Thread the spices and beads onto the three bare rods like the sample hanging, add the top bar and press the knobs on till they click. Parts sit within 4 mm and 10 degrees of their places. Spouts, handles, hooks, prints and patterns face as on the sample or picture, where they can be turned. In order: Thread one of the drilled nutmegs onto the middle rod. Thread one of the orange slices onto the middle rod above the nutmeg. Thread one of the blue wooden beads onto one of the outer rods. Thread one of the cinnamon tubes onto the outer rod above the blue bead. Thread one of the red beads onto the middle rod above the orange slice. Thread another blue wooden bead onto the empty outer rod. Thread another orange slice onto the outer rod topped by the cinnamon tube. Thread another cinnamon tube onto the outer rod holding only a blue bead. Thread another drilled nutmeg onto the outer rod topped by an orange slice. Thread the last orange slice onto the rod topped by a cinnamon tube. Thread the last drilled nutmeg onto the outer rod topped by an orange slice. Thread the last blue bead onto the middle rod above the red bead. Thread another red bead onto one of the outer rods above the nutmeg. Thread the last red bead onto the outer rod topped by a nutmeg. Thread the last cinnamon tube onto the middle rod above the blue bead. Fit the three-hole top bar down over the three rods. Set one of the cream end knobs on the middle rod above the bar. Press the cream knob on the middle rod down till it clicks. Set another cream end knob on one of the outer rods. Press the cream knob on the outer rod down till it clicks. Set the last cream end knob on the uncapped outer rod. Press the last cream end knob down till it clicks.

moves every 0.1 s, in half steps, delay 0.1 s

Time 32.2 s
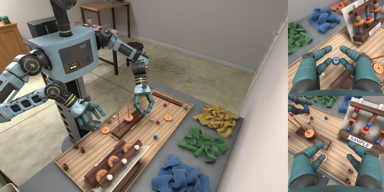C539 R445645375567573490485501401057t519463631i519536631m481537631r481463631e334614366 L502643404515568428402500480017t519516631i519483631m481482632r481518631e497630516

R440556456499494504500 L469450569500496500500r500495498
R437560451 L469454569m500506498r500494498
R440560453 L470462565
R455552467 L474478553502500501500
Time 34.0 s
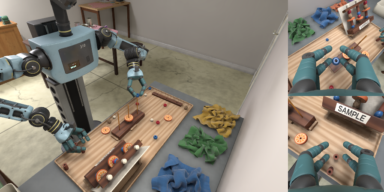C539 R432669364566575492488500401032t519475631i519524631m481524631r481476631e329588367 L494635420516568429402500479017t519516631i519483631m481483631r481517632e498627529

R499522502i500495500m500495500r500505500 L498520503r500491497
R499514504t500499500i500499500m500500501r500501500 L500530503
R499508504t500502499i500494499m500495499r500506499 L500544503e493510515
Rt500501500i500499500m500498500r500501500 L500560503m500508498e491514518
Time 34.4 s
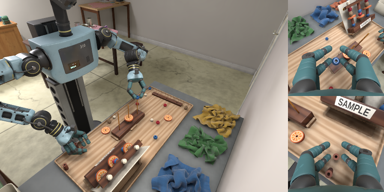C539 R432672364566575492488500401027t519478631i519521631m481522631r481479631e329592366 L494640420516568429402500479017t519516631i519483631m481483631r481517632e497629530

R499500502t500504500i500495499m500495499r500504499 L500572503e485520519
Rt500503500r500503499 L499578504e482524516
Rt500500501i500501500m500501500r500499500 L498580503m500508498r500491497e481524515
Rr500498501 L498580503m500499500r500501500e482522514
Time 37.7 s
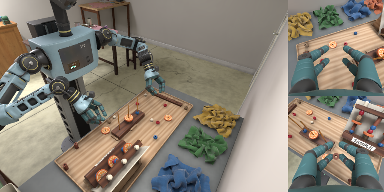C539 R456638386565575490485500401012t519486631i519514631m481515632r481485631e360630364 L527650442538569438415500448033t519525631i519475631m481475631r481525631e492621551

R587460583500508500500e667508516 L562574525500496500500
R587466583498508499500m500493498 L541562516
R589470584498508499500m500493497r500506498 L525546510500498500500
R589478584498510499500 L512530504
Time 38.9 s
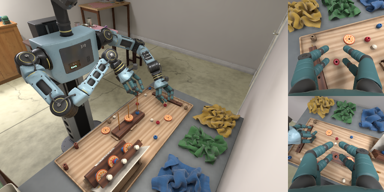C539 R496631422563575480470500405012t519486631i519514631m481514631r481485631e414626385 L539666447540568439416500446033t519525631i519475631m481475631r481525631e491624552

Rm500492497
hold
R498498499r500509497
hold
hold
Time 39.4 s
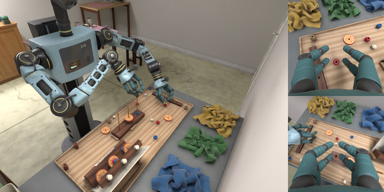C539 R496631422563575480470500405012t519486631i519514631m481514631r481485631e414627385 L539666447539568439416500446033t519525631i519475631m481475631r481525631e491624552

Rr500510497
hold
R496498499 L497498498
hold
Rm500491496
Rr500510496
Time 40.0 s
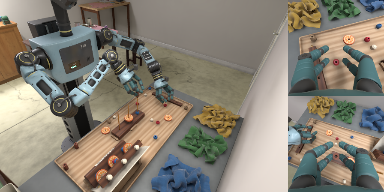C539 R496631422563575480470500405012t519486631i519514631m481515631r481486631e414627385 L539666446539568439416500446033t519525631i519475631m481475631r481525631e491624552

hold
Rm500490496
hold
R498500499r500510496 L496504499t500497499i500503499m500504499r500496499
R498504499 L496514499t500496499i500505499m500505499r500494499
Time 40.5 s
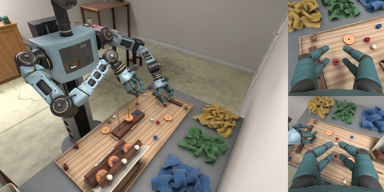C539 R496631422563575480470500405012t519486631i519514631m481515631r481486631e414627385 L539666446539568439416500446033t519525631i519475631m481475631r481525631e491624552

R498508499 L496526499t500498499i500503499m500503499r500497499
R497514500m500489496 L497532500t500497499i500504499m500504499r500496499
R496520499 L497534500t500501501i500499501m500499501r500502501
R496532499r500511496 L497530500i500498501r500502501
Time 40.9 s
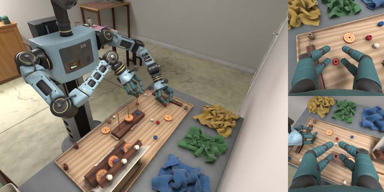C539 R496633422563575480470500405012t519486631i519514631m481515631r481486631e413628385 L539671446539568439416500446026t519521630i519479630m481479630r481521630e490626551

R496544499 L496522499t500502501
R497554500 L496512499
R497558500m500488496e481522495 L497506500
R497562500e481520495
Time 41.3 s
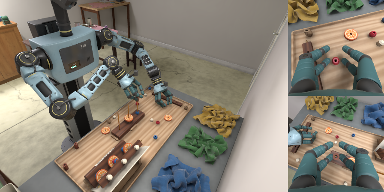C539 R496642422563575480470500405012t519486631i519514631m481515631r481486631e410632385 L539675446539568439416499446030t519523631i519477631m481477631r481523631e489628551

R497562498
R497562500
R497556500m500488496
R497548500
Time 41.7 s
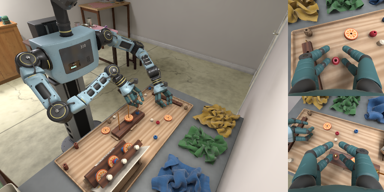C539 R496653422563575480470500405012t519486631i519514631m481514631r481486631e406636384 L539675446540568439416500446030t519523631i519477631m481477631r481523631e489628551

R498536499 Lm500499500
R497524500m500487495r500511495
hold
R497504500
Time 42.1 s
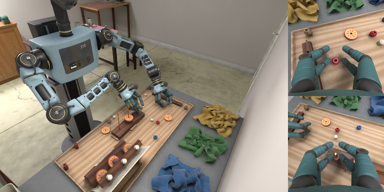C539 R496660421563575480470500405012t519486631i519514631m481514631r481486631e405638385 L539675446540568439416500446030t519523631i519477631m481477631r481523631e489628551

hold
hold
Rr500512496
hold
Rt500489500i500511500m500499497r500500497 Lt500495500i500505500m500504500r500495500
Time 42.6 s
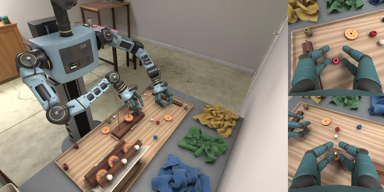C539 R496660422563575480470500405012t519486631i519514631m481514631r481486631e404638385 L539675446540568439416500446030t519523631i519477631m481477631r481523631e489628551

Rm500502497r500498497 L498500499m500505500
Rm500504497r500496497 Lt500495500
R498496499m500505498r500495498 Lt500499500i500501500m500503500r500498500
R497488498m500506500r500493501 Lt500496499i500505499m500506498r500494498
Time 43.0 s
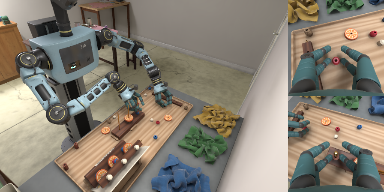C539 R496660422563575480470500405032t519476631i519524631m481516629r481483629e405638385 L539675446540568439416500446020t519518631i519482631m481479631r481519631e489628551

R497476498m500507502r500493502 Lm500507498r500494498
R498454499m500506503r500495503e515480494
R498428499e525468494 Li500503499r500496499
R503412492r500498501 L496494499t500499500
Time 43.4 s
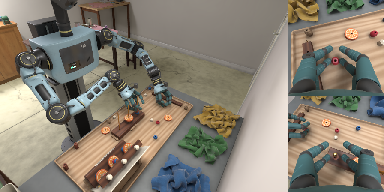C539 R496654421563575480470500405034t519475631i519525631m481524630r481476630e407635384 L539675446540568439416500446013t519515630i519485630m481480631r481516630e489628551

R513414477500498500500 L496484499
R526432454500494500500 L494462498t500502501i500497501m500503500r500500501
R541460431500488500500 L488436493e512476501
R552488414500480500500 L477414484m500503501
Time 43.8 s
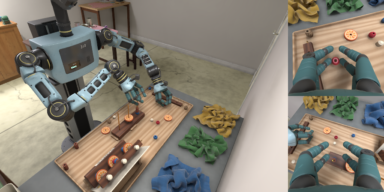C539 R499640416563575482472500404034t519475631i519525631m481525631r481475631e410629382 L539671446539568439416500445013t519515631i519486630m481481631r481518631e490626551

R557516407500470497500 L462402473m500504500
R554536411500462497500e476492472 L447402464
R549548417500458497500 L434408454500498500500r500497499
R543554425500456497500 L424418448
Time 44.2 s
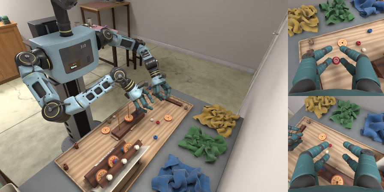C539 R510644401565576494491500400034t519475631i519525631m481525631r481475631e406627377 L532654441540568439416500445017t519516631i519484631m481483632r481519632e493624548

R537560433500456497500 L417426443500496500500
R531566443500458497500 L414436441500496500500m500504499r500496499e519518416
R527572452500462497500 L409444437500494500500e518516405
R519570466501470498500 L406450435500494500500
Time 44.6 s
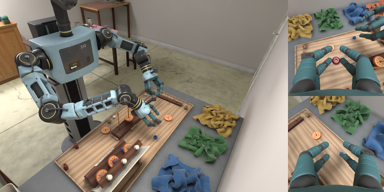C539 R518655389565575512519500402034t519475631i519525631m481525631r481475631e407627378 L517641430541568440418500443017t519516631i519483631m481483632r481518632e497628534

R510560477500480500500 L403456432498492499500r500495498
R503544490498490499500 L400464433498490499500m500504498
R498526496498496499500 L400472433500490500500e490504373
R498514499 L405480436500490500500r500495498e482498380
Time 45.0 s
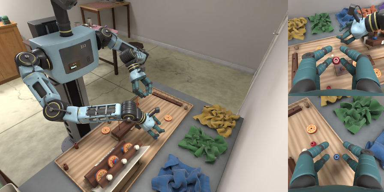C539 R520665385563575520531500405034t519475631i519525631m481525631r481475631e409628380 L498633416546568443422500438017t519516631i519483631m481483631r481518631e497630511

R497504500 L413490442500490500500m500505498e477496393
L432500454500490500500r500494498
L451510469
L471512482500496500500
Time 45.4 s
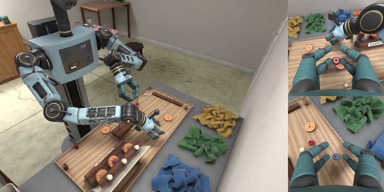C539 R520666385563575520531500405034t519475631i519525631m481525631r481475631e409628380 L486632407549568446425500433017t519516631i519483631m481483631r481518631e493630495

L485510493
L494506498m500506499
hold
Lr500493499
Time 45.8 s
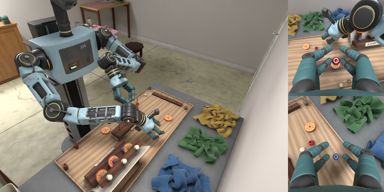C539 R520666385563575520531500405034t519475631i519525631m481525631r481475631e409628380 L483634406550568446426500432017t519516631i519483631m481483631r481518631e492630493

L499500502m500506498
hold
Lr500493498
hold
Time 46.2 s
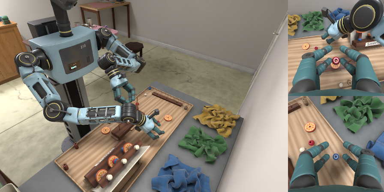C539 R520666385563575520531500405034t519475631i519525631m481525631r481475631e409628380 L483634406549568446426500432017t519516631i519483631m481483631r481517632e492630493

hold
R499498504 L499500504m500507498r500493497
hold
Lr500493497
L499498502r500492497
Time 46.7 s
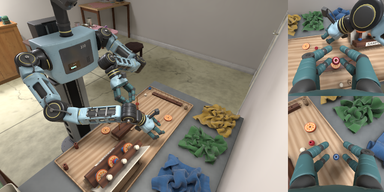C539 R520666386563575520531500405034t519475631i519525631m481525631r481475631e409628380 L483634406549568446426500432017t519516631i519483631m481483631r481517631e492631494

hold
hold
R499510502t500503499i500496499m500496499r500504499 L500502500m500508497
R500522500t500504499i500494499m500494499r500506499 L502504501
R500532500t500502499i500497499m500496499r500503499 L502510501
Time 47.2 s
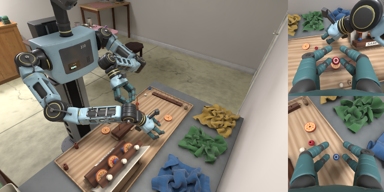C539 R520668386563575520531500405029t519477630i519523631m481523631r481477631e409629381 L483635406549568446426500432017t519516631i519483631m481483631r481517631e492631494

R499536502t500502500i500496499m500495499r500504499 L500516500
R497534500t500499501i500502501m500502501r500498501 L499528502
R497528500m500503501 L499540502
R497516500 L499552502m500508497r500492497e496518522
